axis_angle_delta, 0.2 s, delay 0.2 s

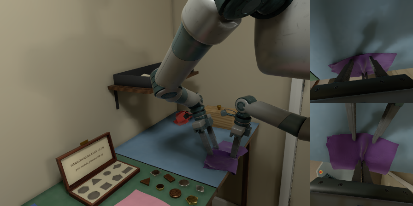R 405 -136 16, 16 7 -98, 42 -91 0, 4. L 494 -90 18, -34 -16 -93, 42 -91 0, 63. Base. Camera -258 605 589, 85 -44 -30, -48 -87 -8

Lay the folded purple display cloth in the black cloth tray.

right position: 0.0 0.0 -0.2; rotation: -0.74 0.65 0.18 0.2; gripper: 0.0
left position: 0.0 0.0 -0.2; rotation: 0.31 0.94 -0.15 0.1; gripper: 6.0
base: 0.0 0.0 0.0
